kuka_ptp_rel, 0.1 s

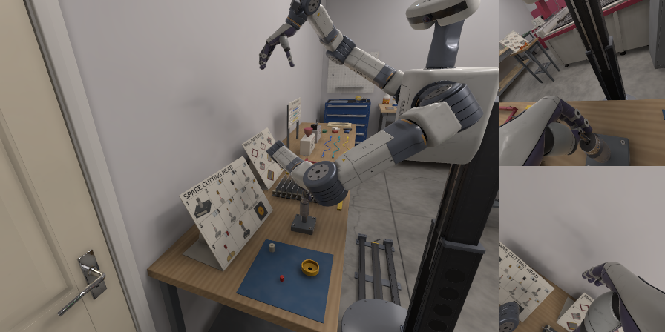R joints 122 12 -77 74 -98 100 -119, 562 0 649, 0 0 -100, 100 0 0, 96, tips 15 -12 123, 21 106 124, 4 106 125, -13 107 122, -28 104 102. L joints 54 22 -69 82 94 -101 -86, 422 67 142, -10 15 -98, 84 54 0, 0, tips 14 -61 116, 25 -55 126, 5 -62 128, -10 -43 56, -22 -42 51. Torso joints 900. Camera 293 946 630, 37 -85 -37, -93 -37 -5

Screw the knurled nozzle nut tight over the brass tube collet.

R: PTP_REL {A1 0.17, A2 -0.18, A3 0.05, A4 -0.33, A5 0.06, A6 0.10, A7 -0.15}
L: PTP_REL {A1 1.67, A2 -0.46, A3 -2.26, A4 -0.67, A5 1.35, A6 -0.29, A7 -1.92}
SET_torso({t1 -1.7})
